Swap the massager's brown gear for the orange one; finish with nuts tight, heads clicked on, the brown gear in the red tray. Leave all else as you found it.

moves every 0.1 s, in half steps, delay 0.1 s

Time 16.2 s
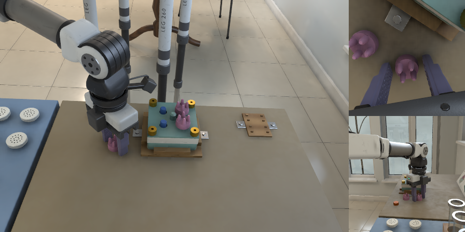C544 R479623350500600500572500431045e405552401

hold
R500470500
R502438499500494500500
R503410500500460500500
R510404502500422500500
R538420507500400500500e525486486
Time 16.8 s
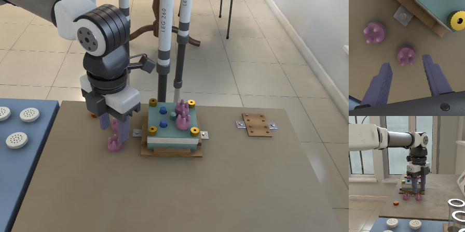C544 R480609350500600500584500445045e406547402

R570448511500394500500e545500470
R597476515500396500500e562512458
R608492516500400500500
R608500516500404500500
R600500515499412498500
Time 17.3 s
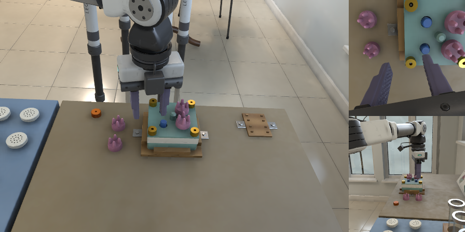C544 R501599353500600500594500533045e418547394

R578500512499430498500
R556500510499450498500
R529500504500474500500
hold
hold
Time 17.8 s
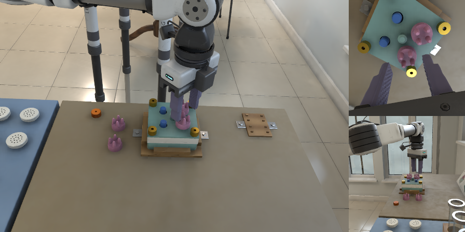C544 R516599355499600500569500572045e432549388

hold
R498520501
R498538501
R498544501
R498536501
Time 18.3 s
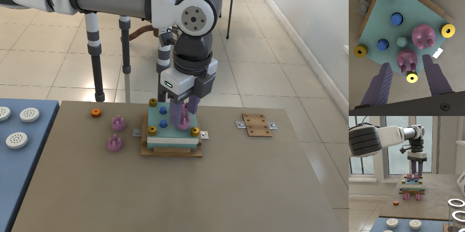C544 R516604355500600500569500572045e431551388

R500522500
R500510500
hold
R500500500500500500460
R500500500500500500460
R500500500500500500460
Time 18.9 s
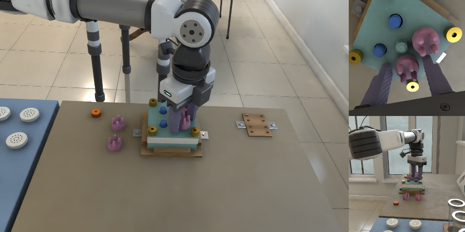C544 R516608355500600500569500572045e431553387

hold
R500498500500500500460
hold
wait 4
R500496500
R500492500503500497500
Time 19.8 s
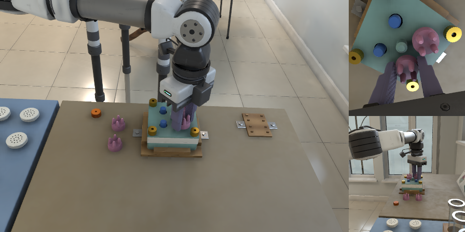C544 R516608355500600500569500572031e431553387

R500492500511500488500
R500494500519500482500
R499494498506500495500
R500494500486500514500
R501494502472500526500
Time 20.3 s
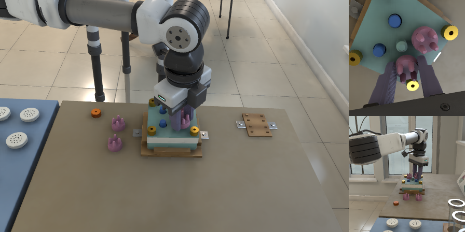C544 R516607355507599508569490572031e429556388

R501496502473500523500
R500496500492500506500
R500494500514500486500
R499496498528500474500
R499496498526500475500
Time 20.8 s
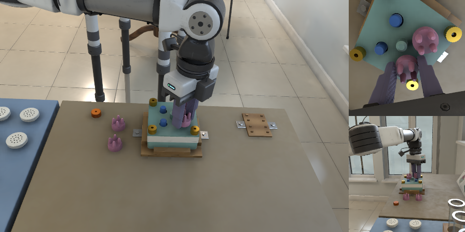C544 R516606356497600497569504572031e432551388

R500496500508500494500
R501496502485500513500
R501496502472500526500
R500496500474500525500
R500496500492500506500
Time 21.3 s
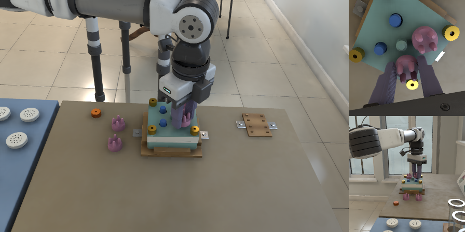C544 R516606356498600498569503572031e432550388

R500498500514500488500
R499498498517500486500
hold
hold
hold
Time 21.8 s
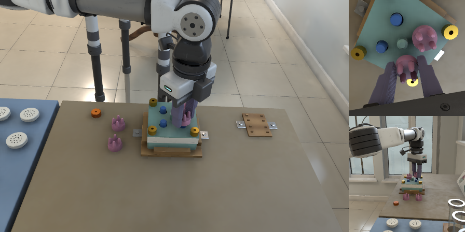C544 R516605355500600500569500572031e431551388

R499482498
R503464500
R528456502
R555462503
R582478504
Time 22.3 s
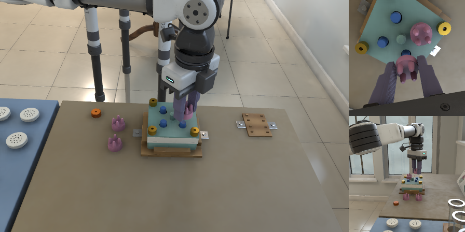C544 R518599356500600500569500572031e433548388

R593496505
R592526503
R578550502
R548576501
R520590502e508550491
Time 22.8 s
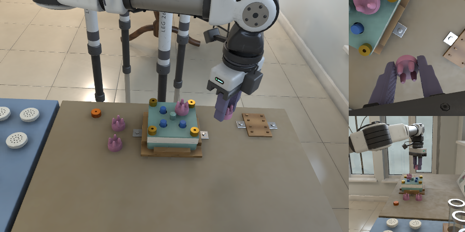C544 R539602356499600500569500572031e454549384

R503586500e494550492
R500570500
R500548500
R500532500
R497516500
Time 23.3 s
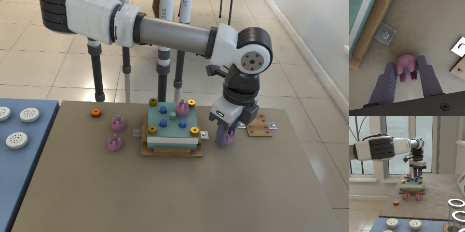C544 R542621357500600500569500572031e455559382

hold
R500500500
hold
R500500500500500500514
R500500500
hold
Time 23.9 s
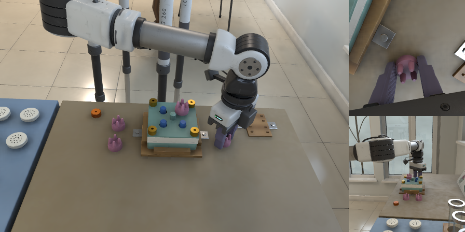C544 R542623357500600500569500572031e455560382

hold
hold
hold
R500470500
R500440500500506500500
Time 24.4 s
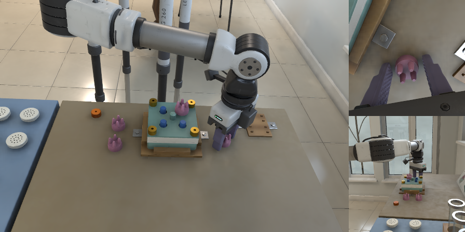C544 R542622357500600500569500572045e455560382

R500416500500540500500
R496414501500578500500
R482422507500598500500
R462442514503600500500
R440466522503600500500
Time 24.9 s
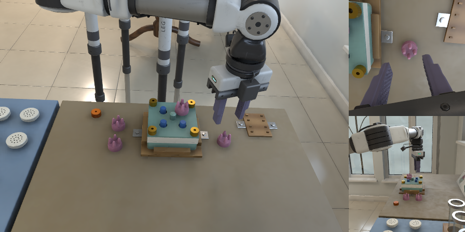C544 R539602358500600499597500526045e454549384

R423484526501600502500
R415496530501598502500
R418498530501592502500
R437500525500572500500e436482523
R456500516500550500500
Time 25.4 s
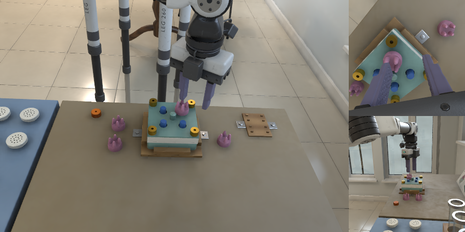C544 R520599365500600499583500444045e434540390

R478500508503526500500
R491500502501510502500
hold
hold
R500518500
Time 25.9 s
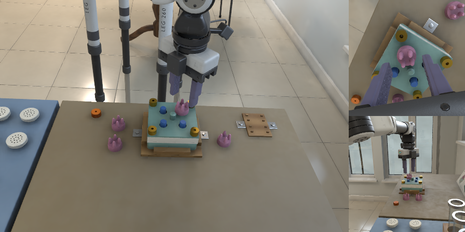C544 R516599366500600499572500431045e429538392

R500538500
R500546500
R501538502
R501522502
hold
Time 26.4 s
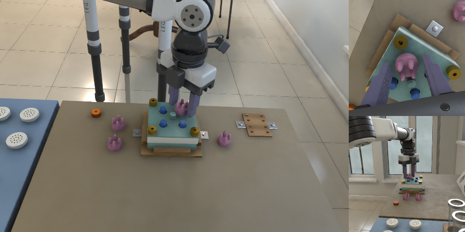C544 R516608366500600500572500431045e429542391

hold
R500500500500500500460
R500500500500500500460
R500500500500500500460
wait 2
R500500500500500500467
hold
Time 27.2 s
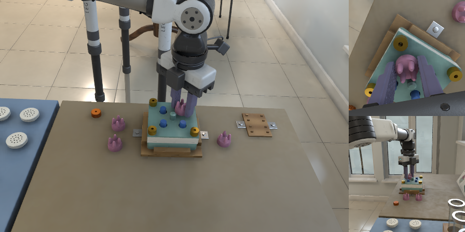C544 R516608366500600500572500431031e429542391

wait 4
R500496500
R499492498499500498500
R499490498490500488500
R500492500482500481500
R500494500495500494500
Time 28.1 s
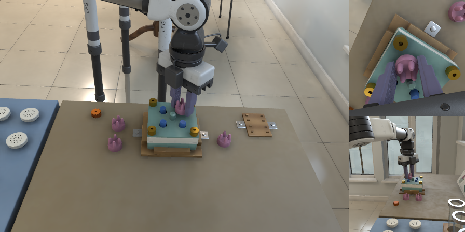C544 R516607366505600495572493431031e427542392

R501496502514500514500
R503498500526500528500
R501496502525500526500
R500494500505500506500
R500496500484500485500
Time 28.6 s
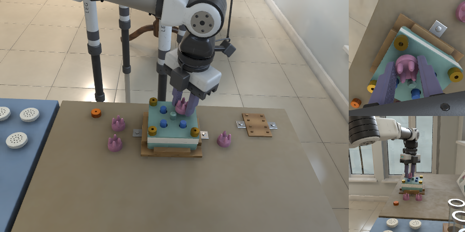C544 R516607366493600507572510431031e433541390

R497494500474500472500
R498494501475500474500
R500496500495500494500
R501494502516500515500
R503494500526500528500
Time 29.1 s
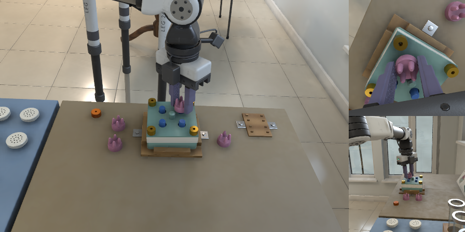C544 R515606366505600495572493431031e424541393

R501496502525500526500
R501496502505500506500
R500496500487500488500
R497496500484500485500
hold
